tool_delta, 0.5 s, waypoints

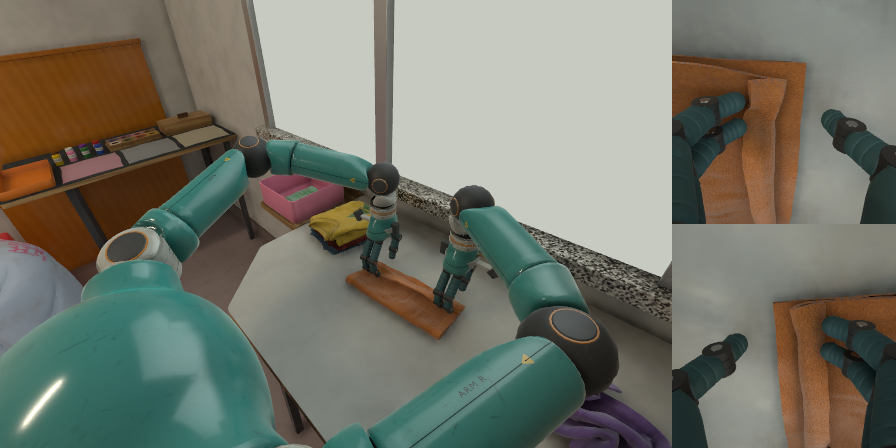R 219 568 530, -2 100 1, -71 0 -71, 58, tips 0 -38 145, 12 37 147, -12 37 147. L 75 568 655, 0 100 0, 69 0 72, 59, tips 0 39 145, 12 -38 146, -12 -38 146. Base. Camera 598, -4 56 83, 100 8 0

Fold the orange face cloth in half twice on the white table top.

R500483499500500500498t500501500i500499500m500499500 L500517500500500500495t500497500i500502500m500502500 B500500500
